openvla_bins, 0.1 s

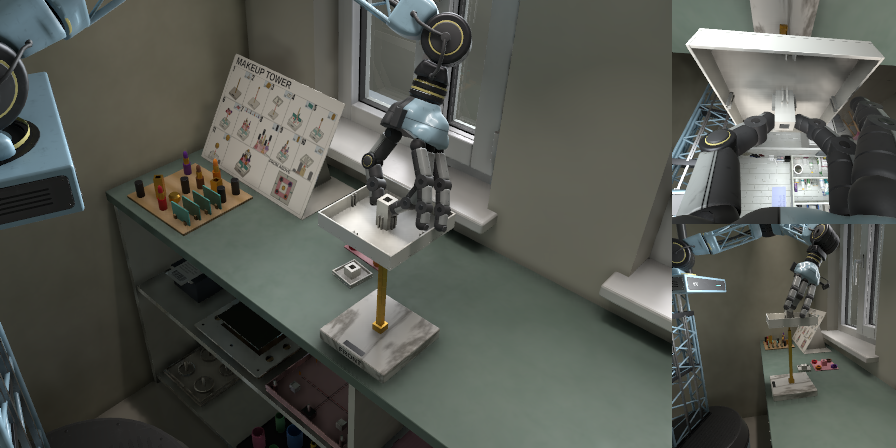R 91 -44 1191, -33 92 20, 73 38 -57, 20, tips 0 -22 175, 30 95 177, 0 21 178, -30 95 176. Base. Camera 1009, 0 -80 -59

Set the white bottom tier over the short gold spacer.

127 132 131 128 128 128 8 128 128 128 128 128 128 128 128 128 128 128 128 128 128 128
